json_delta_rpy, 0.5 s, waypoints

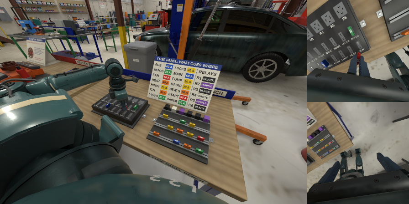R 393 -200 440, 0 0 -100, 0 -100 0, 110. L 277 441 120, 0 0 -100, -39 -92 0, 8. Base. Head 43 40. Camera 91 58 488, 56 52 -64, 68 -73 0

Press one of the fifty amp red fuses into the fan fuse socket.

{"right": {"position": {"x": 0.0, "y": -0.1, "z": 0.2}}, "left": {"position": {"x": -33.3, "y": 147.8, "z": -2.3}, "rotation": {"roll": 0.5, "pitch": 0.5, "yaw": 25.6}, "grip": 0.00}, "base": {"forward": -0.2, "left": -0.1, "turn_left": 0.0}, "head": {"pan": -0.1, "tilt": -0.1}}
